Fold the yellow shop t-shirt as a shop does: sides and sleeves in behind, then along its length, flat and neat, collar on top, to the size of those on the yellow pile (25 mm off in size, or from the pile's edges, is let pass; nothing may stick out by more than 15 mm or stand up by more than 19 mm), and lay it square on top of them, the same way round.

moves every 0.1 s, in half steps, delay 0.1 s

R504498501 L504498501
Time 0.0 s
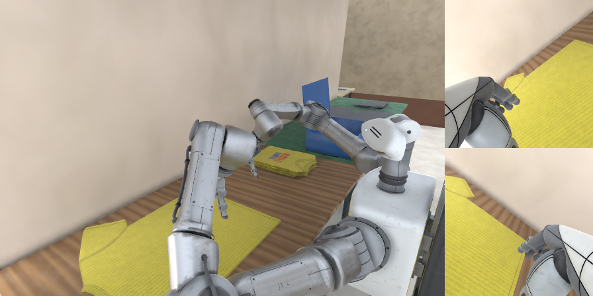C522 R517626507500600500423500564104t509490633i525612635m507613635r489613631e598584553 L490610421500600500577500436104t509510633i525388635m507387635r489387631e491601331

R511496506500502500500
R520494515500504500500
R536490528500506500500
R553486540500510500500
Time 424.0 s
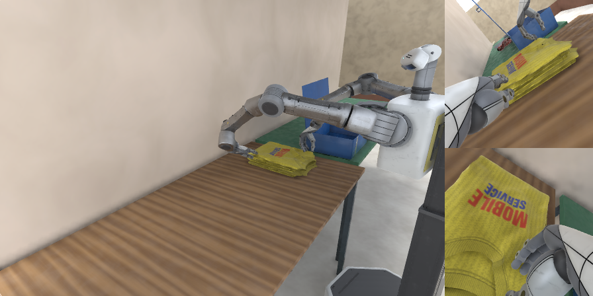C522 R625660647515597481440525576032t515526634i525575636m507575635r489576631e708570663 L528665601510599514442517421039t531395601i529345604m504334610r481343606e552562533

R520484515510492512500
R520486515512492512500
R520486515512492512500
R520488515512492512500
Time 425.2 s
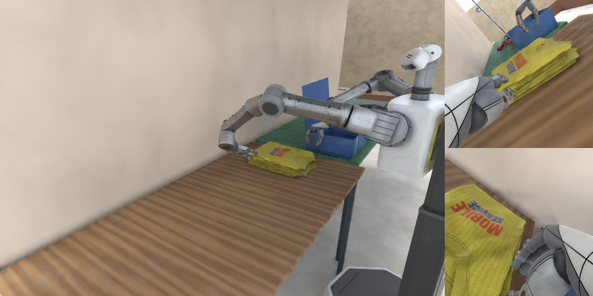C522 R635655658492599506425490566032t515526634i525575636m507575635r489576631e731566665 L528665601510599514442517421039t531395601i529345604m504334610r481343606e552562533

hold
hold
hold
R501502496502498502500t501503500i500496500m500497500r500497500
R501504492503496505500t500504499i500496499m500499500r500495500
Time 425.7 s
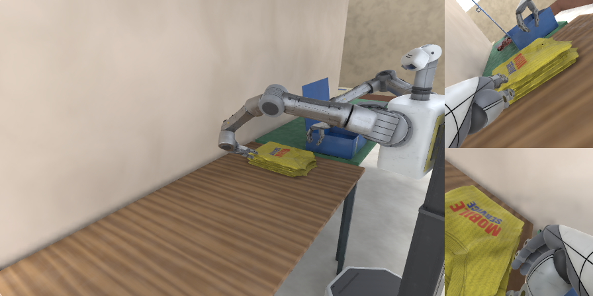C522 R636655659490599509424487564032t515526634i525575636m507575635r489576631e733567665 L528665601510599514442517421039t531395601i529345604m504334610r481343606e552562533

R502508488503494505500t501515497i499491498m500496499r500496500
R502512486505492507500t500501500i500499500m500498500r500499500
R500514484505488509500t500504499i500497499r500499500
R501516482505488509500t501513496i499491498m500495499
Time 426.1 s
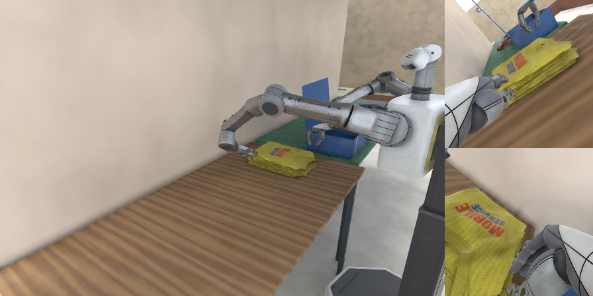C522 R636657658486598511422482560017t516536633i524568635m507571635r489571631e734569665 L528664601510599514442517421039t531395601i529345604m504334610r481343606e552562533

R503516482505488509500t499499500i500500501m500499500
R503516482507488509500t499493502i501505501
R502514484507490509500
R501516482505490509500
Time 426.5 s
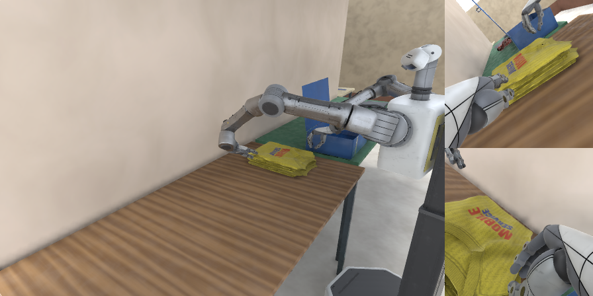C522 R635660654478597513418475552016t516536633i524567635m507570635r489571631e737574666 L528664601510599514442517421039t531395601i529345604m504334610r481343606e552562533

R501514482505488509500
R500514484505488507500e514536498 Le501508506
R502510488503492505500e521544497
R503506492503496505500e525548496
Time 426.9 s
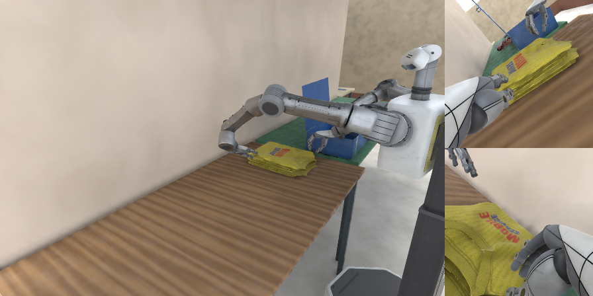C522 R635664651472595515416468544023t515531634i525571635m507570635r489571631e740580666 L528665601510599514442517421039t531395601i529345604m504334610r481343606e552562533

R503502496501498504500e515530496
Re506512499
R500500498
hold
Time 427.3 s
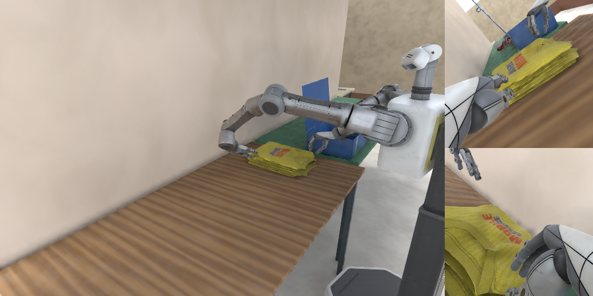C522 R635665650469594515416466542023t515531634i525571635m507570635r489571631e743587665 L528664601510599514442517421039t531395601i529345604m504334610r481343606e552562533

hold
R502498498499500496500
R503498496497500491500
R501500496494500487500
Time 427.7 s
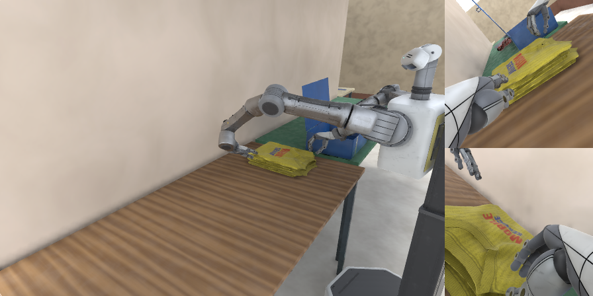C522 R635665650470594515415467542023t515531634i525571635m507570635r489571631e743586665 L528665601510599514442517421039t531395601i529345604m504334610r481343606e552562533

R501502496492500485500
R501502496491500480500
R501502496489500478500
R501502496489500478500
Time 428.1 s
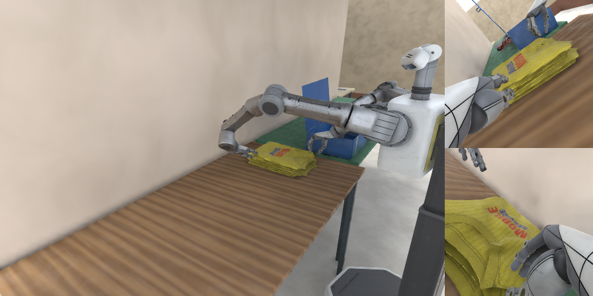C522 R635666649481598510412479543023t515531634i525571635m507570635r489571631e738581666 L528665601510599514442517421039t531395601i529345604m504334610r481343606e552562533

R503502496489500480500
R501502496489500480500
R501502496489500478500
R501502496491500480500
